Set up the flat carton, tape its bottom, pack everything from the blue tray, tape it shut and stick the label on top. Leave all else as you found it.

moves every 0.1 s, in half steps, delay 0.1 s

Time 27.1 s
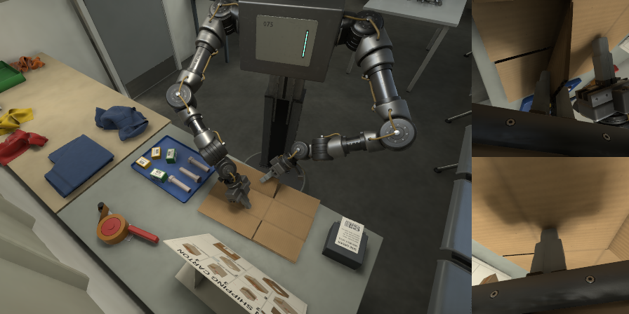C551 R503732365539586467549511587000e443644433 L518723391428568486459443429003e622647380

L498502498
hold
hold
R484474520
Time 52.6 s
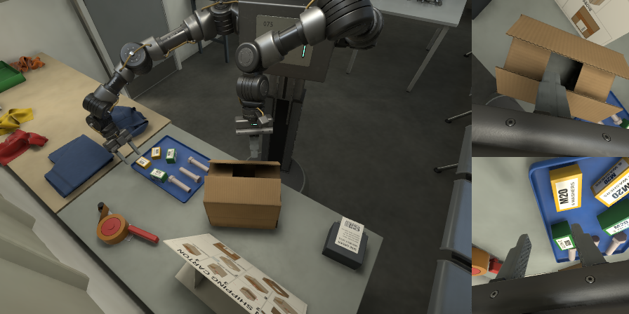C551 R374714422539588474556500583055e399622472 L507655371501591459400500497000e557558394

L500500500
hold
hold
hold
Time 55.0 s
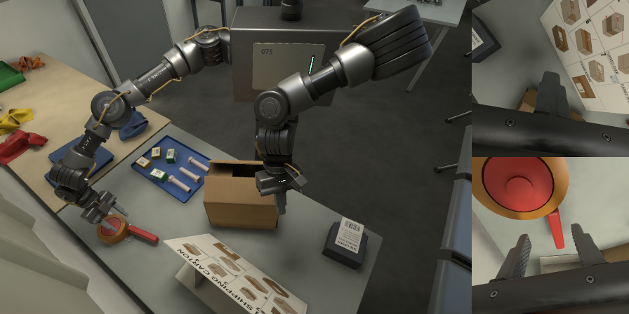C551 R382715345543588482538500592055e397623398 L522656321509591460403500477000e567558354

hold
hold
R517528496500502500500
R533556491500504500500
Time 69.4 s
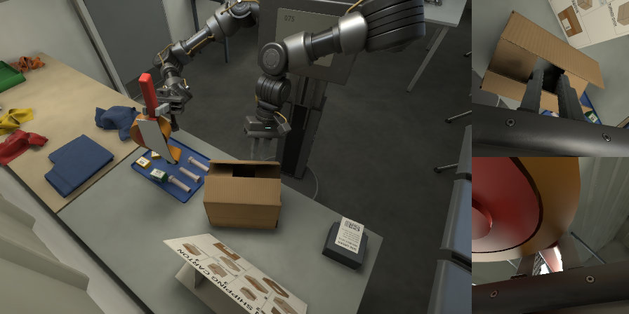C551 R440604369495454411599509489022e423639490 L509651365479593469406472481028e574556369

R504522502 L499514506534456538500e566540447
R504520500500498500500 L500514504536458536513
R506520501 L500514504539458534500
R506522499 L500514504541458535512
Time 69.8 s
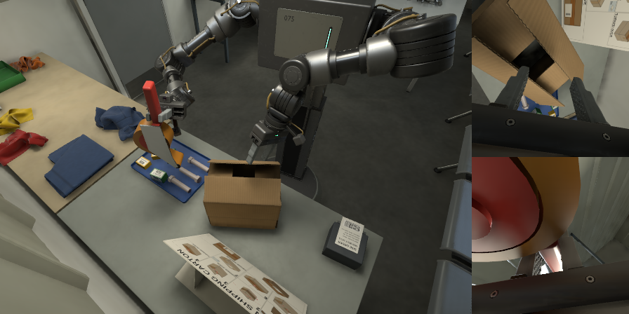C551 R440609369495454412599509489022e425641490 L509654366461590480429457445063e587565358

R506522499 L501514506543458533500
R504520500498500502500 L502514504547460529512
R504520502 L499514506549462527500e565566473
R506522501 L500512504552462526513
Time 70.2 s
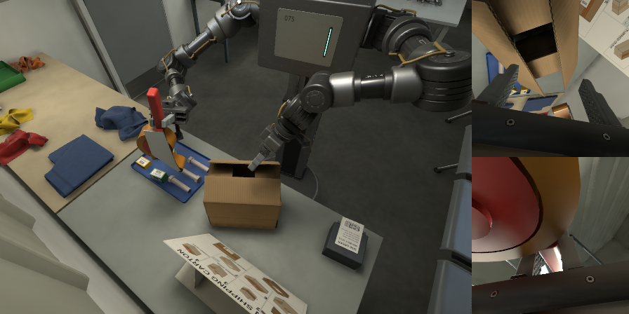C551 R441614369495453412599509490022e426644490 L509657366445583492460465415087e601578350

R506522501500498500500 L501512506554464524500
R506524501 L502518504550470521500
R514546500 L502548502533480514500
R525572497e527536491 L502576502512492505483
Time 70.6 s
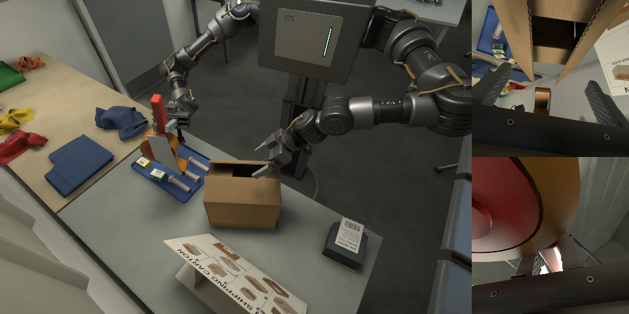C551 R442619369496453412599509491022e428646490 L508661367432573505487495401100e614593347

R531582495e532540487 L500582502
R530576497e533540489 L498572502500502502470
R530562497e531536491 L500560502
R530550497e527530491 L504558502500500500490
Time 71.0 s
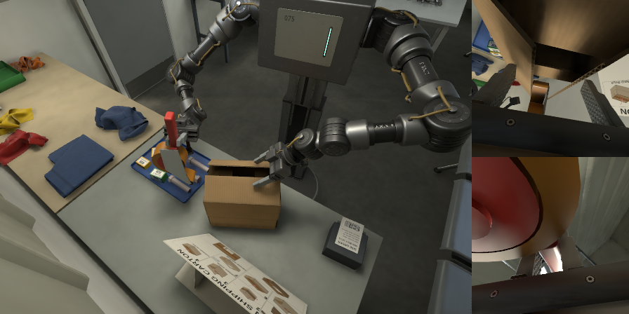C551 R448635368496453412599509491022e434654488 L508675367429570507491500400080e615606348

R531546495e527528491 L504554500498500498495
R529544495e527526491 L502548500
R519526496e517516494 L502532498
R506510499e504504496 L504522500
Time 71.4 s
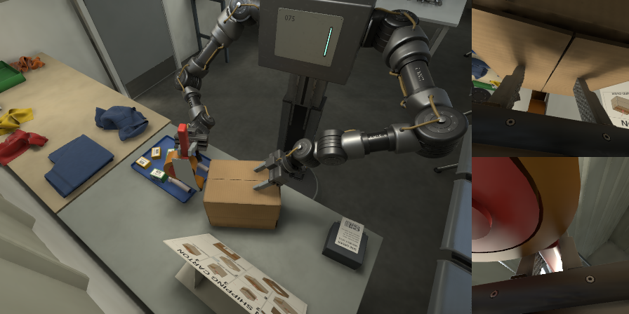C551 R454645368496453412599509491022e440661487 L508684367429570507491500400065e614612349

hold
hold
hold
R498498496
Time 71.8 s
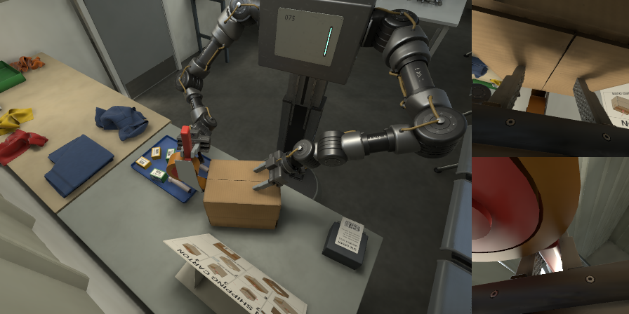C551 R455647368496453412599509491022e441661487 L508684367428569507491500400065e615613349

hold
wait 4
R494500495
hold
hold
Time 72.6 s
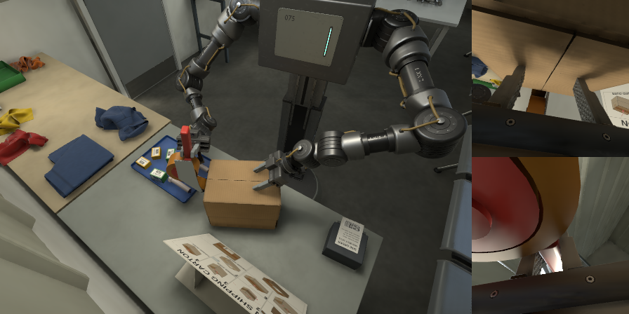C551 R455646368496453412599509491022e441661487 L508684367428569507491500400065e615613349

R498502498
hold
hold
R509498495500500498500
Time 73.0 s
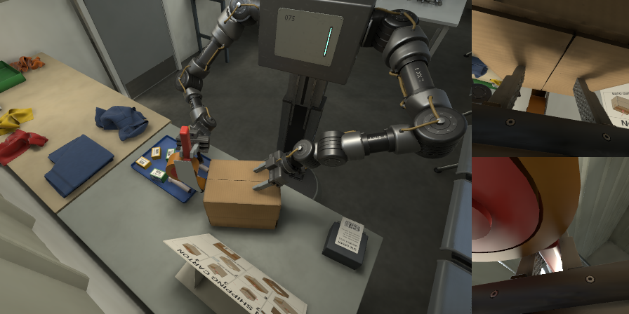C551 R454647368496453412599509491022e441661487 L508684367428569507491500400065e615613349

R517498494498500496500
R515500494499500494500
R506498497499500494500
R502488496
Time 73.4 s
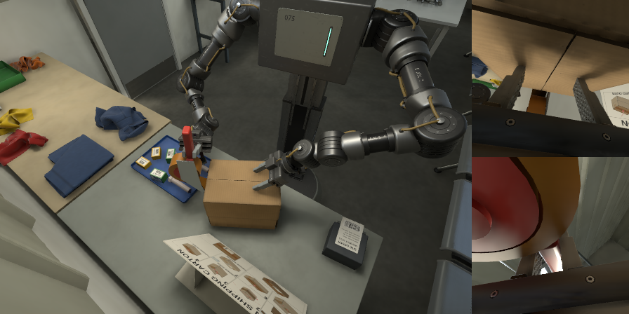C551 R456647368495453412599507490022e442662486 L508684367428569507491500400065e615613349

R502478498499498492500
R502470496
R504470496
R505468494
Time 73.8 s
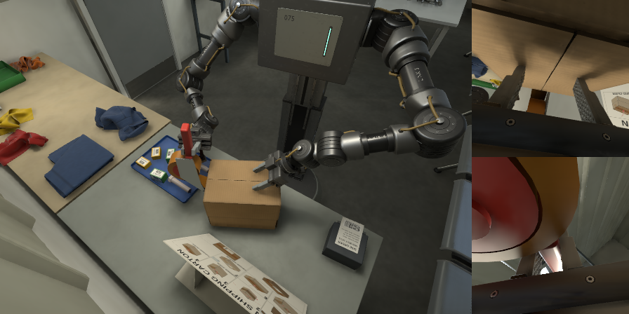C551 R456643368494453412599506490022e441661486 L508684368428569507491500400065e615613349

R504468496
R511468495500500496500
R519468494500500500500
R533470493501498506500
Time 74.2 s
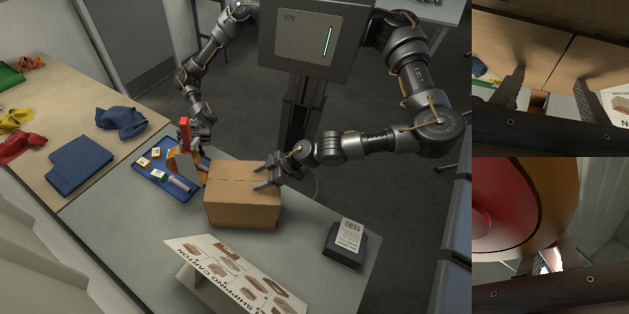C551 R456637368495453412599507490022e439659486 L508684367428569507491500400065e615613349

R547478491501498510500
R562488489502500520500e502498480
R572498488503500525500e505500476
R580506486503500525500e515508475
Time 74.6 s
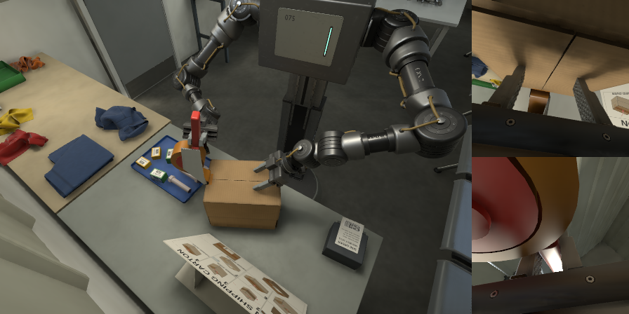C551 R466632367500453412598517491022e439658484 L508684368428569507491500400065e615613349

R586510485503500525500e521514472
R590514486503500525500e525514471
R590516486503498525500
R582518487504498521500
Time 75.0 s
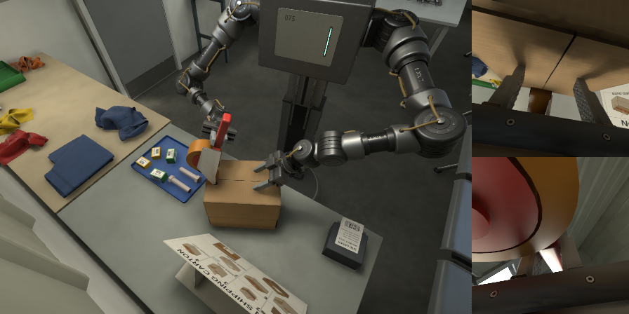C551 R483633365508456411593535491022e442660478 L508684368428569507491500400065e615613349

R566518489502500516500
R535514494501500508500
R504510496 L504518496501502494494
L505498490500516496500
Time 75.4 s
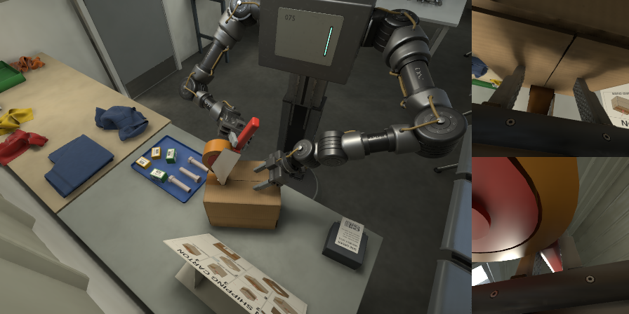C551 R497635364514458410587548491022e447662474 L508684368428569507491500400065e615613349

L506478483500532498488
L505468468500548502500e495458493
L510474459502558504491e481456494
L513490455504566504500
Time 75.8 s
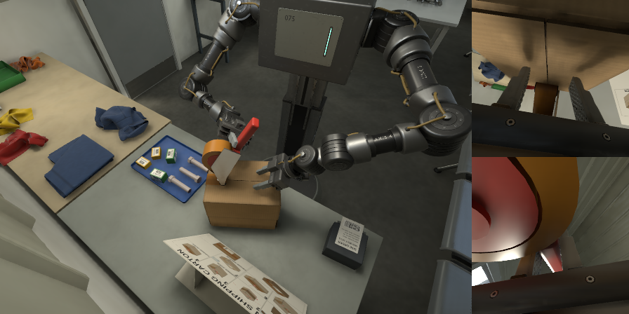C551 R497635364514458410588547492022e447662474 L510680363432569524466500406046e614606348

L515498453504570504493
L511498457504566504500
L510500463506556505500
L507514477504538502500
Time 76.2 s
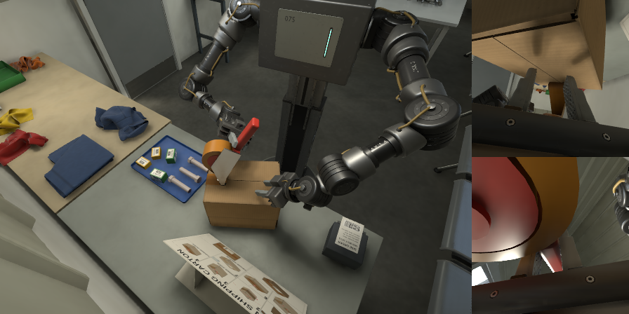C551 R497635364514458410588547492022e447663474 L513679355446566552431500428037e603603349

L503528486502522500500
L502534496500510500500
L500530498500504500500
L500522500
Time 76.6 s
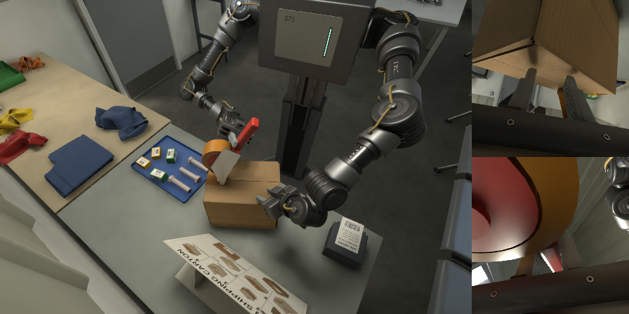C551 R496635364514458410588547492022e447663474 L514684351456564563418500443037e590606352

L500522500
hold
hold
L502524500
